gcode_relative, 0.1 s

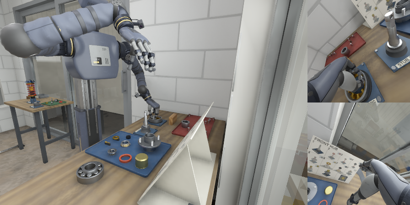R 568 -101 419, 0 0 -100, 100 0 0, 96, tips 15 -12 123, 21 106 124, 4 106 125, -13 107 122, -28 104 102. L 267 311 53, 0 0 -100, -98 -22 0, 4, tips 15 -32 125, 16 -59 126, 6 -44 68, -10 -41 60, -22 -41 55. Base. Camera 965 -471 426, -65 72 -24, 74 67 2

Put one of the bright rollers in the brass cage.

T2 G91 G1 X0.1 Y0.0 Z0.4 A-0.2 B-0.2 C0.2 S5.5
T2 M100 (thumb) -0.1 2.1 0.1
T2 M100 (index) -0.4 -1.8 0.1
